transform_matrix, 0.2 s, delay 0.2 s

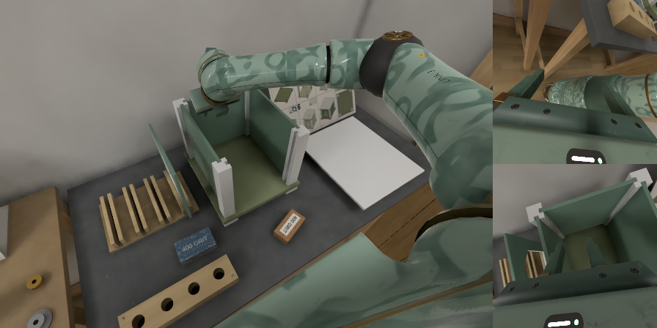R 604 -227 1095, 58 -11 -81, -10 -99 7, 40. L 110 351 786, 54 -57 -62, -41 -82 40, 110. Base. Head -30 51. Camera 93 -38 1516, 55 -31 -78, -50 -87 0
right matrix: 0.808 -0.100 0.581 0.604 -0.042 -0.993 -0.112 -0.227 0.588 0.066 -0.806 1.095; gripper: 0.040
left matrix: 0.737 -0.410 0.537 0.110 -0.036 -0.817 -0.575 0.351 0.675 0.404 -0.617 0.786; gripper: 0.110
base: 0.000 0.000 0.000
head: -0.522 0.889

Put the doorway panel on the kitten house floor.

right matrix: 0.803 -0.023 0.596 0.609 -0.001 -0.999 -0.037 -0.113 0.597 0.029 -0.802 1.088
